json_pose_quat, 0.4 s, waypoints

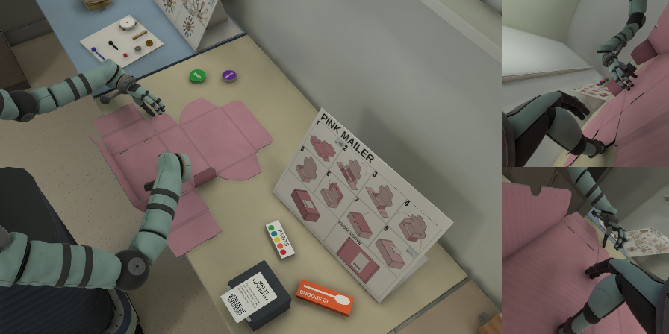R 509 -47 12, 2 3 -100, 22 97 3, 81, tips 13 -12 102, 18 89 104, 3 90 105. L 579 169 34, 29 -66 -69, -26 64 -72, 47, tips 11 -8 105, 18 -67 105, 4 -68 105. Base. Camera 289 -826 1207, 30 47 -83, 84 -54 0
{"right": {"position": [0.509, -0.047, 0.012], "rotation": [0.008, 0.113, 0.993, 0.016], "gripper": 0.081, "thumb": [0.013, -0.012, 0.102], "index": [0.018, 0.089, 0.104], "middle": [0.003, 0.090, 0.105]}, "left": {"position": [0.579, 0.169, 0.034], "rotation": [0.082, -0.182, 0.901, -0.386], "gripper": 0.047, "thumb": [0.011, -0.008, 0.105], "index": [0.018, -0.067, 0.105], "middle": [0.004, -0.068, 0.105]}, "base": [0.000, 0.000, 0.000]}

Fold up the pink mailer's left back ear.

{"right": {"position": [0.509, -0.047, -0.003], "rotation": [0.000, 0.114, 0.993, 0.009], "gripper": 0.073, "thumb": [0.015, -0.006, 0.103], "middle": [0.003, 0.089, 0.107]}, "left": {"position": [0.581, 0.160, 0.040], "rotation": [0.073, -0.185, 0.912, -0.359], "gripper": 0.036, "thumb": [0.019, -0.014, 0.104], "middle": [0.003, -0.068, 0.105]}}
